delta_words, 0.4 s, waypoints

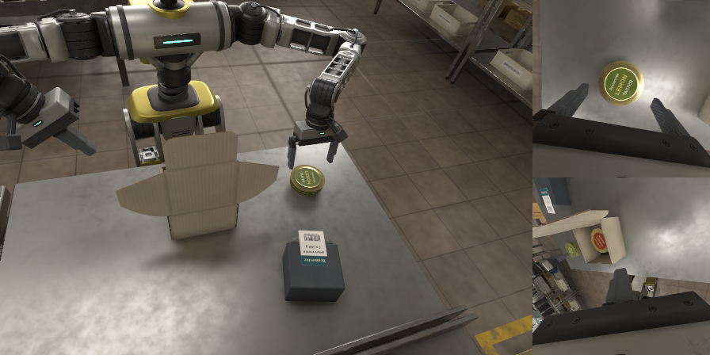R -301 508 492, 50 85 16, -81 52 -26, 0. L 202 658 657, 4 99 -14, -95 0 -30, 110. Base. Camera 745, 9 75 66, 99 -12 0

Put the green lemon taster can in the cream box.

L right 2 down 61 near 8 B500500500
